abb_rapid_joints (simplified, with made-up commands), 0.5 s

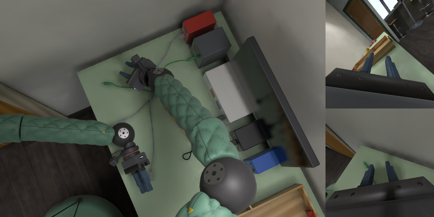R joints 92 13 -142 77 25 22 -119, 860 64 898, 8 74 -67, 100 -9 2, 33. L joints 41 21 -81 89 -41 63 -158, 498 -193 911, -65 -76 -2, -40 36 -84, 34. Torso joints 872. Base. Camera 597 -188 2133, 15 5 -99, 43 -90 2
T_ROB_R: MoveAbsJ [92.1,13.2,-141.5,76.6,24.6,21.5,-118.9], v10, fine, tool0;
T_ROB_R: g_MoveTo 32.6;
T_ROB_L: MoveAbsJ [41.4,21.4,-80.8,88.9,-41.3,62.7,-158.4], v10, fine, tool0;
T_ROB_L: g_MoveTo 33.9;
Set_torso [871.6];
Set_base [0.0,0.0,0.0];

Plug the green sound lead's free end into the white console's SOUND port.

T_ROB_R: MoveAbsJ [89.8,11.4,-139.4,71.5,5.4,37.7,-115.6], v100, fine, tool0;
T_ROB_L: MoveAbsJ [41.4,21.4,-80.8,89.0,-41.3,62.6,-158.4], v10, fine, tool0;
Set_torso [870.6];
